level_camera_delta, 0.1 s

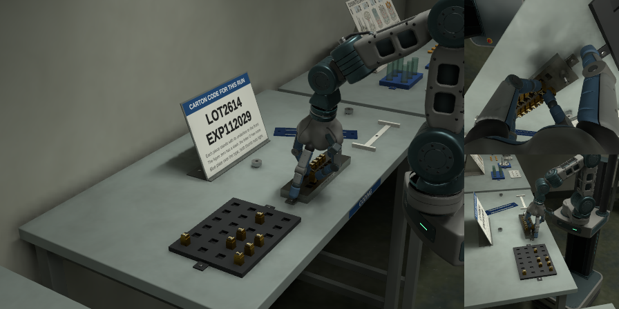R 179 650 1294, -7 98 19, -83 -16 54, 9, tips 0 -14 155, 98 0 155, 0 14 157, -98 0 156. Base. Camera 1604, -1 42 91, 100 3 0

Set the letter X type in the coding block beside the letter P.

R500503500502499502491t500524484i500500500m500459466r500500500 B500500500
